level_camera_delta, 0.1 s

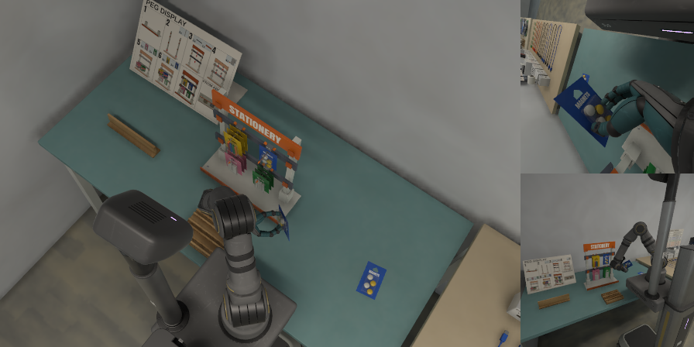R 109 1491 557, 95 9 29, 11 79 -61, 35, tips 13 15 104, 20 62 105, 6 62 106. Base. Camera 2453, 3 90 43, 100 -4 0

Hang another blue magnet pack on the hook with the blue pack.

R457474525465470477485t501513498i499494499m500494499 B500500500
